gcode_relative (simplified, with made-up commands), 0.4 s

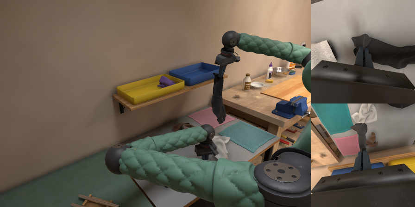R 683 -273 468, 21 1 -98, 0 100 0, 3. L 562 -33 25, 0 0 -100, 45 90 0, 3. Camera -49 678 856, 75 -50 -43, -57 -82 -6

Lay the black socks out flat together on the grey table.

T1 G91 G1 X0.0 Y0.0 Z0.0 A0.0 B0.0 C0.0 S3.2
T2 G91 G1 X-5.6 Y-9.4 Z-0.2 A-0.5 B-0.3 C-1.1 S0.0
